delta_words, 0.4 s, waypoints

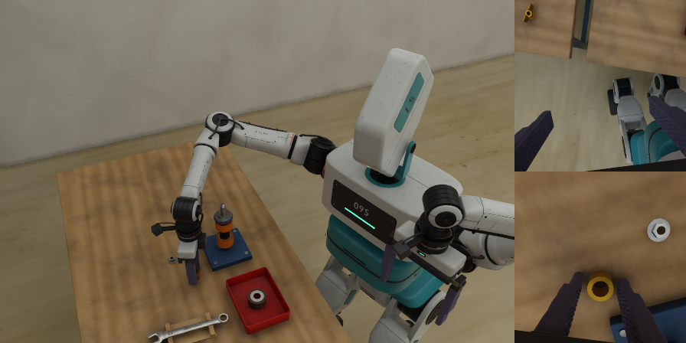R -187 1109 900, 0 100 0, 4 0 100, 46. L 327 829 611, 0 100 0, -65 0 76, 128. Base. Camera 1129, 0 63 78, 100 0 0

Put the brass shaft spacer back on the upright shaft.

R up 5 close 24 B500500500
